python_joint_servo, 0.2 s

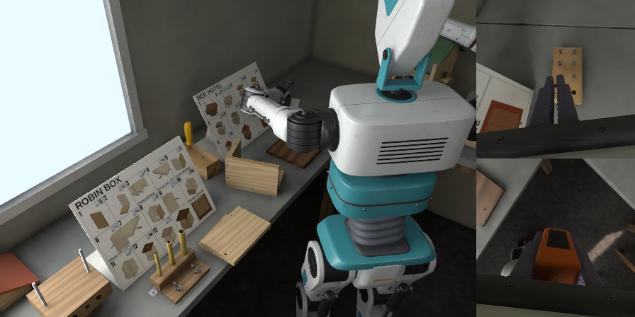R joints 112 43 -88 99 -71 104 72, 438 -203 335, -1 0 -100, -23 -97 0, 42. L joints 79 21 -106 54 -97 23 14, 744 105 69, 63 -34 -70, -47 -88 0, 6. Torso joints 400. Base. Camera -776 497 985, 79 -8 -61, -10 -99 -1
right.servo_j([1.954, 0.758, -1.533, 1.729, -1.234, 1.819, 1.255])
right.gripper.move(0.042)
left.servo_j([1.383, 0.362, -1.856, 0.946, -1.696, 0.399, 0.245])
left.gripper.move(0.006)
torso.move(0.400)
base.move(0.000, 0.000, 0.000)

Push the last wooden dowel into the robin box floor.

right.servo_j([1.955, 0.758, -1.532, 1.730, -1.233, 1.820, 1.256])
right.gripper.move(0.032)
left.servo_j([1.458, 0.437, -1.923, 1.087, -1.754, 0.396, 0.370])
left.gripper.move(0.000)
